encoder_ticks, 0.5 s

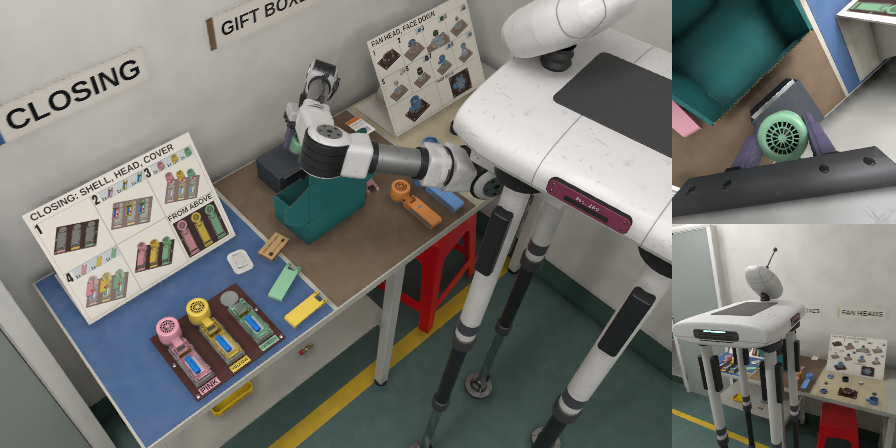R joints -55 106 99 110 -85 -83 -23, 749 69 148, 17 26 -95, 50 81 31, 51. Torso joints 667. Base. Camera -152 931 1283, 43 -49 -76, -74 -67 1
1418,3250,3177,3299,1083,1109,1785,51,667,0,0,2048

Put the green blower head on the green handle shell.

1261,3210,3152,3278,1128,1191,1427,41,666,0,0,2048
